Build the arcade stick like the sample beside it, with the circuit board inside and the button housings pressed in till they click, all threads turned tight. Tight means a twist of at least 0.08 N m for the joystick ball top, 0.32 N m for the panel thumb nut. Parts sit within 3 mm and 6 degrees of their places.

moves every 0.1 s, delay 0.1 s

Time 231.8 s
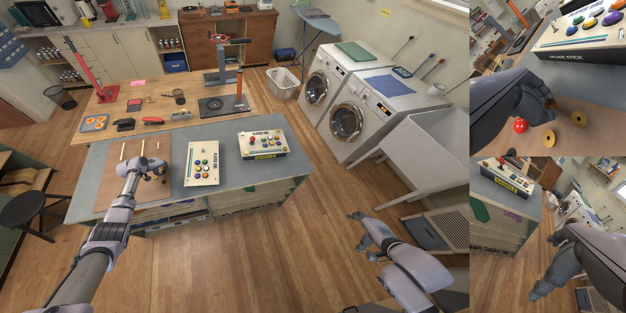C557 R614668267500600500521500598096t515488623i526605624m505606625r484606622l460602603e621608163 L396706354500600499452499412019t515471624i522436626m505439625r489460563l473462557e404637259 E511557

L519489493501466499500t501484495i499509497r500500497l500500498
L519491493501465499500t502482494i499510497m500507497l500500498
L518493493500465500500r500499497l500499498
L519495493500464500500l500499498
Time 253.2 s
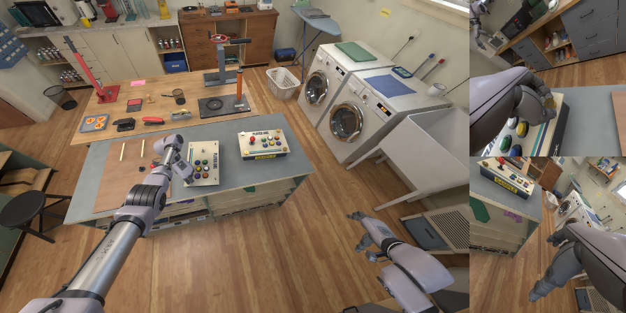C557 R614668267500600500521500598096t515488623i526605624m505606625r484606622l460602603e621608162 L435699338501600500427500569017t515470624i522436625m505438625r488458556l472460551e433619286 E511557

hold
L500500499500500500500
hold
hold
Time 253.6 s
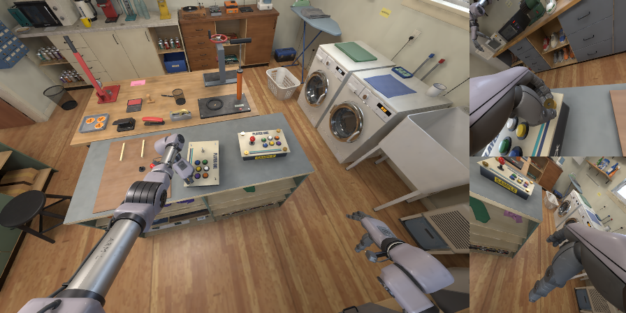C557 R614668267500600500521500598096t515488623i526605624m505606625r484606622l460602603e621608163 L435699337500600500429500570017t514470624i522437625m505438625r488458556l472460551e434618286 E511557

hold
L500500500500498500500t503478493i499511497m500508497r500499499l500499500
L500499500500497501500t501492498i500504499m500503499r500499500l500499500
L500498500499496501500t500501500i500499500m500499500r500501500l500501500
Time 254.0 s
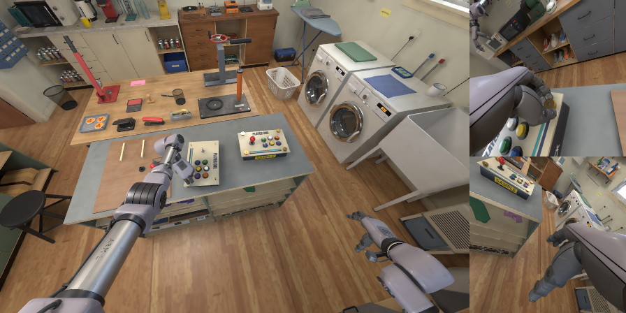C557 R614668267500600500521500598096t515488623i526605624m505606625r484606622l460602603e621608163 L435698337500600500428500569018t514470624i522436625m505438625r488457556l472460551e433620285 E511557

L500498500499494500500r500501501l500501500
L499499502500482500500m500499500
L499501501501469501500t500500499i500499500m500499500
L498501499500460501500t500502500i500497500m500497500
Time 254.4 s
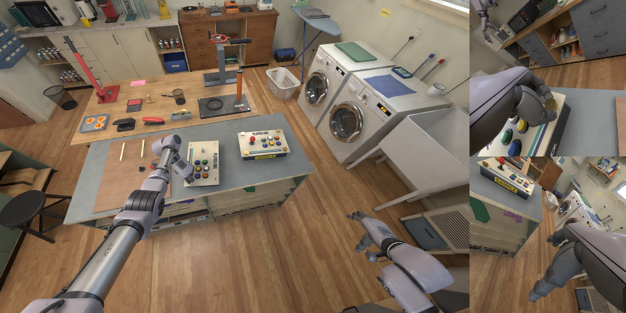C557 R614668267500600500521500598096t515488623i526605624m505606625r484606622l460602603e621608162 L435698338500600500417500555022t514472625i522435625m505436625r488458557l472461551e431624282 E511557

L499500500500453500500t501506500i501494500m500494500r500501502l500501502
L500500500501447499500t501505500i501493500m500494500r500501505l500501504
L500500499501444499500t501502500i500496500m500496500r500502506l501502505
L501500499501445499500i500501500m500499500r500501506l500501505
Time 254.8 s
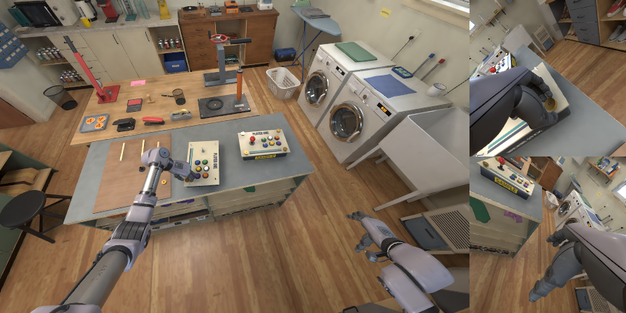C557 R614668267500600500521500598096t515488623i526605624m505606625r484606622l460602603e621608163 L435698337499600499400499491033t515477624i523428625m505430625r489459560l473462554e418641262 E511557

L501500501501444499500r500500504l500500505
L501500500501444499500r500500503
L500499500502444500500l500500502
L501499500502446500500
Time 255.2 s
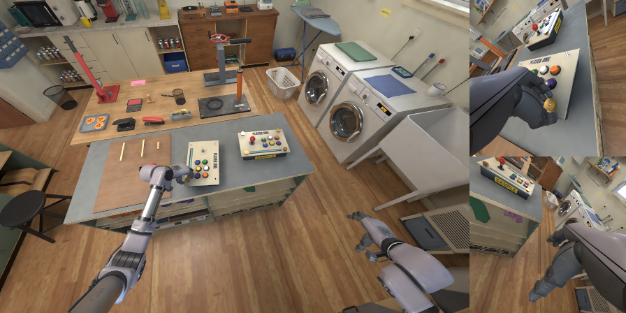C557 R614668267500600500521500598096t515488623i526605624m505606625r484606622l460602603e621608163 L435698337500600498437499422032t515477624i523430625m505430625r489460565l473462559e415651242 E511557

L501500501501445500500
L500500501501444500500
L500499501501444501500
L501499501501445501500
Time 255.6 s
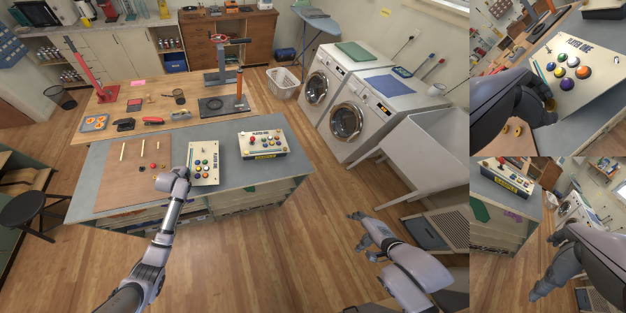C557 R614668267500600500521500598096t515488623i526605624m505606625r484606622l460602603e621608163 L435698337501600499511499401032t515477624i523430625m505430625r489460566l473463560e430656233 E511557

L501499501501445501500
L501499501500444501500
L501499501500445501500
L500499502500445502500
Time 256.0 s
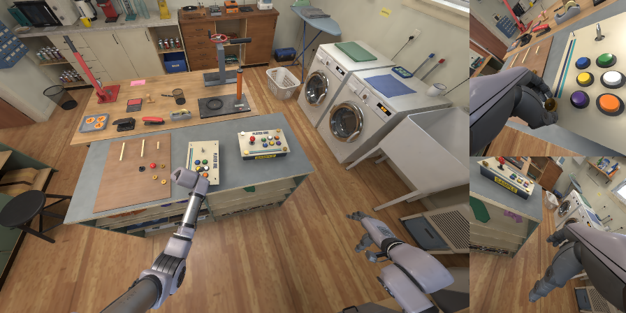C557 R614668267500600500521500598096t515488623i526605624m505606625r484606622l460602603e621608163 L435698337502600499579498438031t515476624i523430625m505430625r489460566l473463560e447655239 E511557

L500500501500446502500
L500499501500445501500
L500499501500445501500
L499499501500445501500
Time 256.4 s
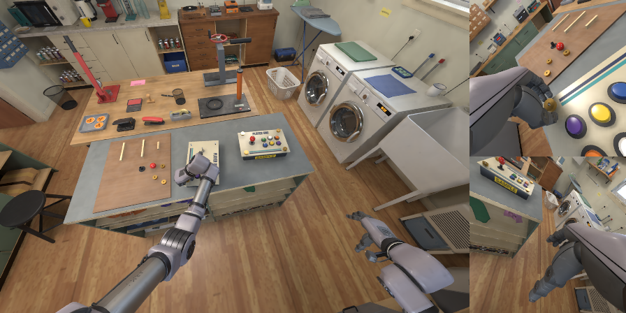C557 R614668267500600500521500598096t515488623i526605624m505606625r484606622l460602603e621608163 L435698337501600500599499512031t515476624i523430625m505430625r489460566l473463560e454646256 E511557

L499499501500446500500
L499500500499451500500
L499499500499470500500
hold
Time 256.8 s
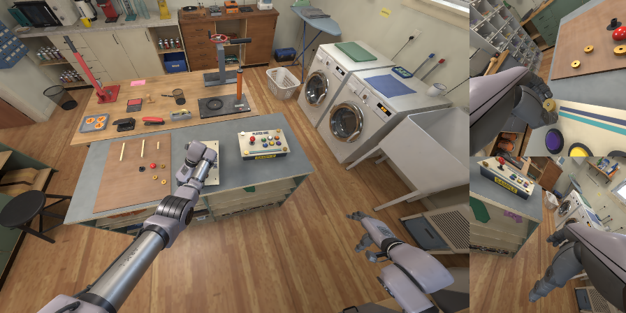C557 R614668268500600500521500598096t515488623i526605624m505606625r484606622l460602603e621608162 L435698338500600500565500576031t515476624i523430625m505430625r489460566l473463560e453625280 E511557

hold
L500500500
Lt500498500i500502500m500502500
L500500500500502500500t500495500i500505500m500505500
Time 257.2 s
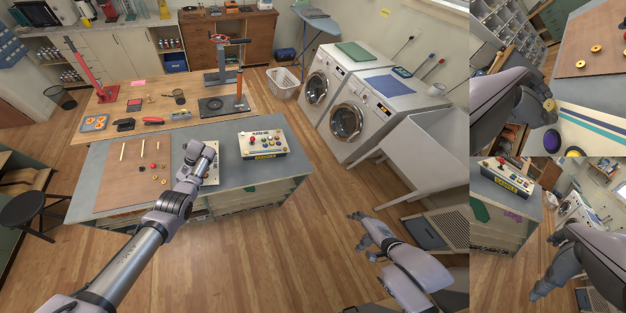C557 R614668267500600500521500598096t515488623i526605624m505606625r484606622l460602603e621608163 L435698338500600500564500576031t515476624i523430625m505430625r489460566l473463560e453624281 E511557

L500500500500503500500
L500500500500504500500t500496500i500505500m500505500
L500500500500509500500t500501500i500505500m500505500
L500501500500527500500t500501500i500503500m500505500
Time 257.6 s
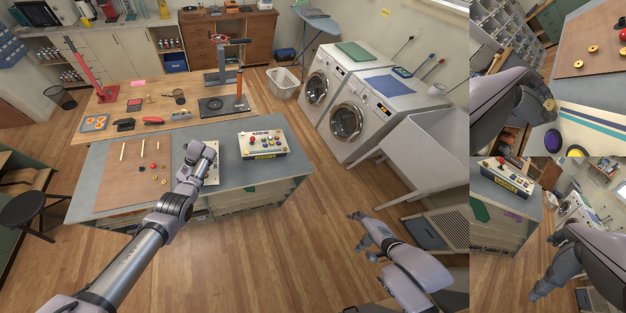C557 R614668267500600500521500598096t515488623i526605624m505606625r484606622l460602603e621608163 L435698338500600500568500573022t515473625i522435626m505435625r489460566l473463560e453626280 E511557

L501501500500544500500t500494499i500503499m500502499
L501501500501552500500t501483495i499508497m500506496r500499498l500500498
L501500500501555500500t502473491i499513495m500510495r500500497
L500500500501555501500t503473490i499515495m500512495l500500497
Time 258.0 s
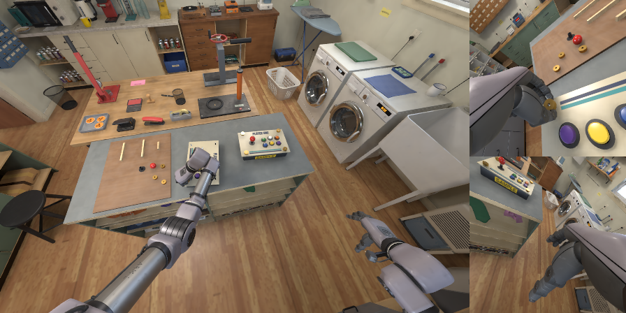C557 R614668267500600500521500598096t515488623i526605624m505606625r484606622l460602603e621608163 L435698338501600500598499520019t515471624i522436625m505438624r489460565l473463559e454640265 E511557

L500499500501555501500i499516495m500512495r500500497
L500499500501555500500t503474490r500500497l500500498
L500499500500554500500l500500498
L500499500501554500500r500500497l500500498
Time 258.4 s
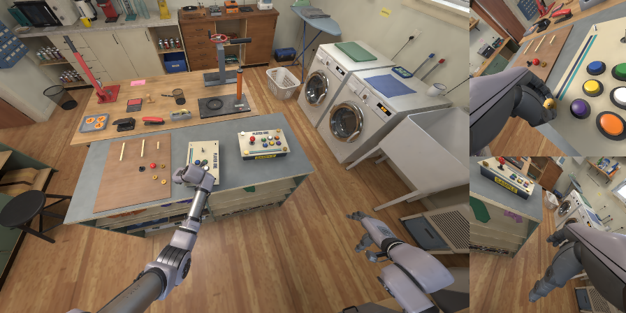C557 R614668267500600500521500598096t515488623i526605624m505606625r484606622l460602603e621608163 L435699338500600499583499444018t515470624i522436626m505438624r489460561l473463556e450652244 E511557

L499499500501554500500
L499499500501555500500r500499497l500499498
L499499501500555500500
L500499501500554499500
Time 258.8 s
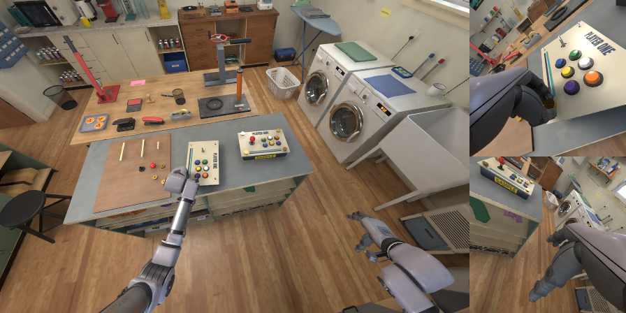C557 R614668267500600500521500598096t515488623i526605624m505606625r484606622l460602603e621608163 L435699337499600499519500402017t515470624i522436626m505438624r488459558l473462554e438656233 E511557

L499499501500554499500i499516494r500499499l500499498
L499499501500555499500
L500499501500555499500
L499499501499554499500r500499499l500499499
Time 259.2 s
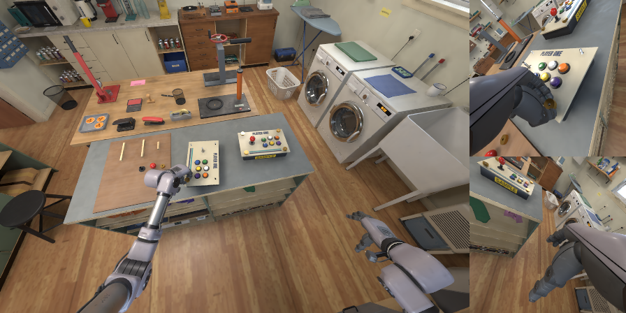C557 R614668267500600500521500598096t515488623i526605624m505606625r484606622l460602603e621608163 L435699337499600500444499417017t515470624i522436625m505439624r488458557l472461551e420654237 E511557

L499499501499555499500
L499499501499554499500
L499499501499554499500
L499499501499555499500
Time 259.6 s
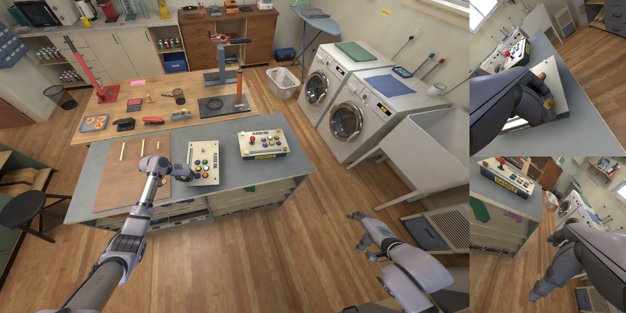C557 R614668267500600500521500598096t515488623i526605624m505606625r484606622l460602603e621608163 L435699338499600501402499481017t515470624i522436625m505439624r488457556l472460551e415645253 E511557

L499499501499552500500
L500499501499542500500
L500499500499532500500
L500499500499527500500
